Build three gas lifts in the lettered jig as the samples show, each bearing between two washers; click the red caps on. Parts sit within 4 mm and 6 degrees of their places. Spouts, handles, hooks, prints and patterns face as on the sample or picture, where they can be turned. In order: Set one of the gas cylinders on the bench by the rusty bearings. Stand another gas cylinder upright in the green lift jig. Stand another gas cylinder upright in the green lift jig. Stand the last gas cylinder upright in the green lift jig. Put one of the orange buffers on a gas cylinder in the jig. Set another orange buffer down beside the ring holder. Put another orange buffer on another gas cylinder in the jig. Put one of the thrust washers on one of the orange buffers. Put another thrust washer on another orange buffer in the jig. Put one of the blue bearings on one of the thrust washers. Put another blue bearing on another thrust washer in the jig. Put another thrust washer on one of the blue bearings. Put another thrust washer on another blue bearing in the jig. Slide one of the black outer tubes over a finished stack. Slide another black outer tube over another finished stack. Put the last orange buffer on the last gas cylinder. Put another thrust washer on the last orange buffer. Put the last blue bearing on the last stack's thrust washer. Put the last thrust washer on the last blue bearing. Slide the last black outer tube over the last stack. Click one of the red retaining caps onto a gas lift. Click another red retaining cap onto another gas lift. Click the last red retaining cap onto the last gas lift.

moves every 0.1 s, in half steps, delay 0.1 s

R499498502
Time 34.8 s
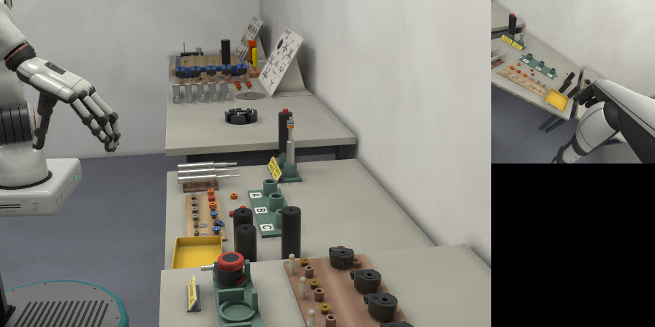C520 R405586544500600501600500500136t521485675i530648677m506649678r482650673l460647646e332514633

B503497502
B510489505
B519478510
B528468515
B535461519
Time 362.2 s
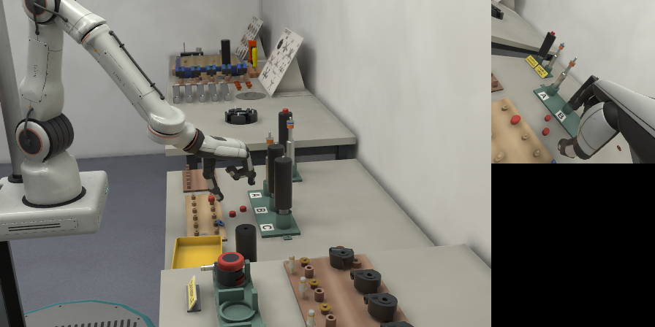C520 R489644607522597512586475545053t521516677i521617678m509562605r486557594l469555585e382515603

hold
hold
hold
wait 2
R498516499
R499534498500502500500
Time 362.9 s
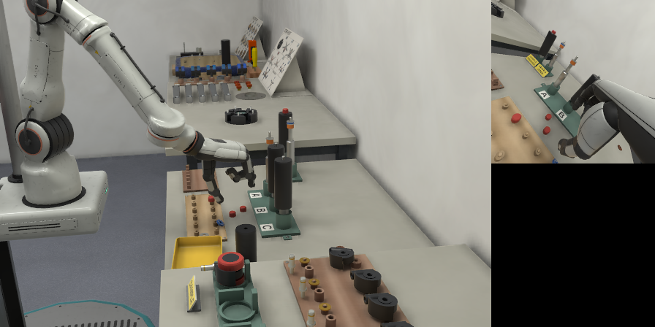C520 R489645607522597512586475545053t521516677i521617678m509562605r486557594l469555585e383516602

R499548498
R499550498
R499538496
R501522490
R502508486
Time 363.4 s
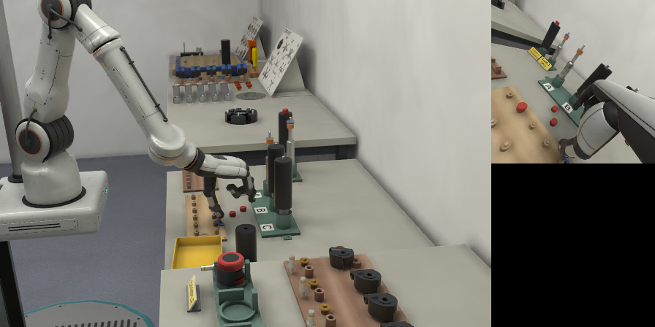C520 R489656606522597511586476544053t521516677i521617678m509562605r486557594l469555585e392519599

R502502484
R502498484
R502498484
R502496484
R501490488
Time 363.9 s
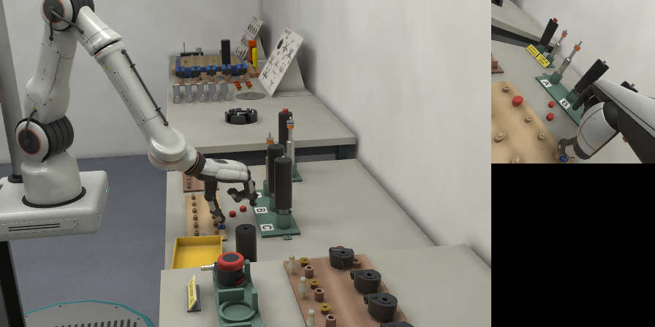C520 R490656601522597512586475544053t521516677i521617678m509562605r486557594l469555585e393519597

R500474494
R501460498
R500456500
R498462499
R498476499
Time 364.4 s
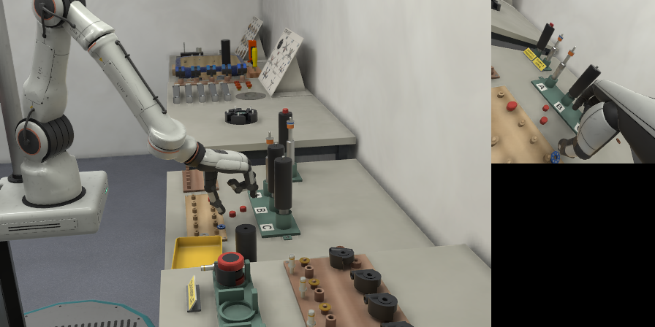C520 R490647600522597511586475544053t521516677i521617678m509562605r486557594l469555585e386517600

hold
hold
hold
hold
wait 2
R486500490500494500500
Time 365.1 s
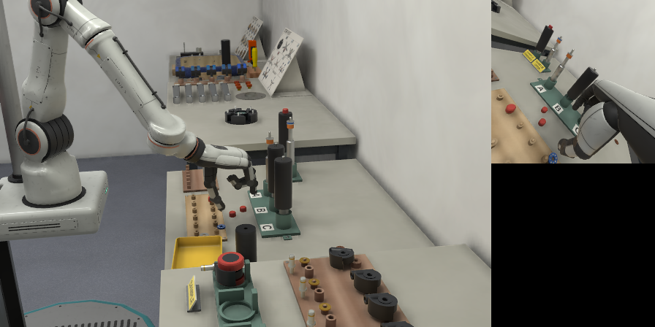C520 R490646600522597511586475544053t521516677i521617678m509562605r486557594l469555585e385516600

R474500476500488500500
R461502460500482500500
R453502454499476502500
R457502459499478502500
R471502471499486502500
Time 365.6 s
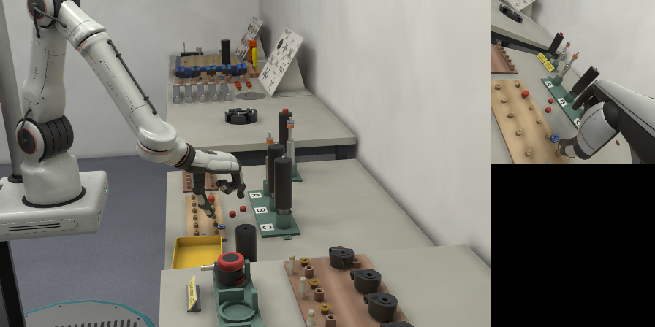C520 R480647591520597514577475558052t521516677i521617678m509562605r486557594l469555585e385517595

R483502487499492502500
hold
hold
hold
hold
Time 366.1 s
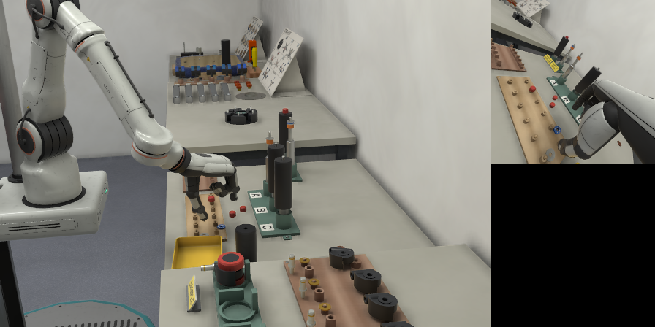C520 R478647590519597515575476561052t521516677i521617678m509562605r486557594l469555585e386517594

hold
hold
R501518498
R501536498
R500544500502502501500
R500540500
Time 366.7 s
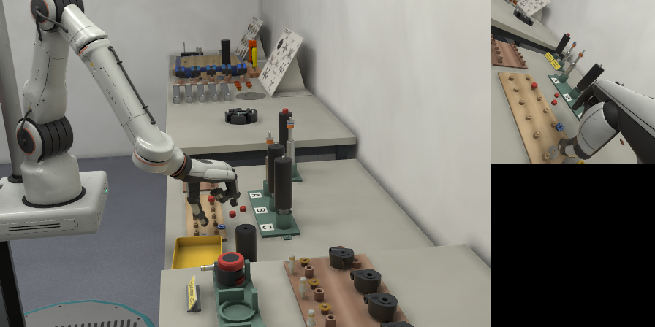C520 R478653589518597515576476561052t521516677i521617678m509562605r486557594l469555585e390519591

R499530502
R498516506
R497504510
R499502512
R499502512
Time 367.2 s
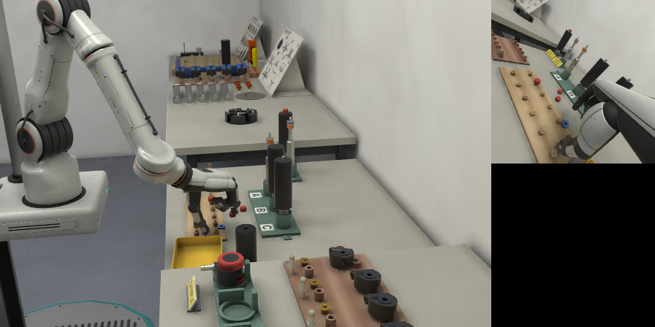C520 R478657591518597515576476561052t520516677i521617678m509562605r486557594l469555585e393520590

R498502514t502499500
R498502514
R498502514
R498502514t502499500
R498502514
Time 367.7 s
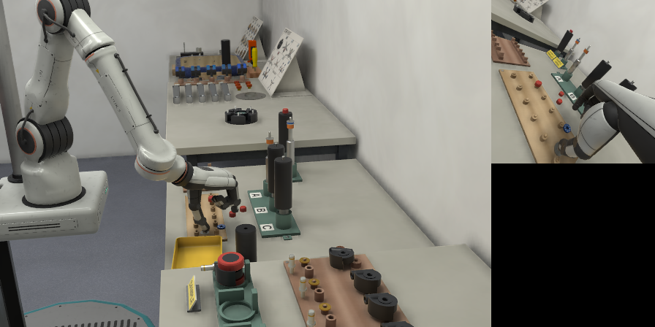C520 R478658594518597515576477560052t521516676i521617678m509562605r486557594l469555585e392520591

R499502512
R499502512
R498502514
R496502513
R497500512t502499501
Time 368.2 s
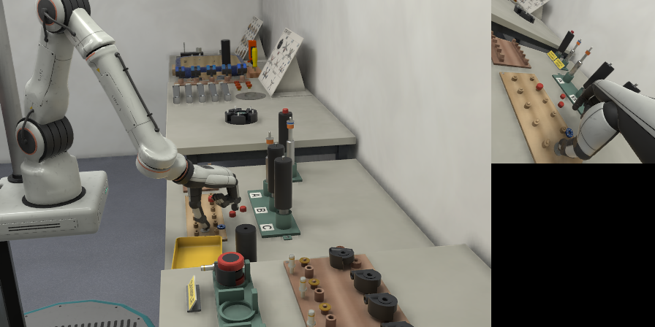C520 R478658597518597515576477561052t521516676i521617678m509562605r486557594l469555585e392520593

R498494508
R498478506
R499462502
R500456500t499500499
R500460500
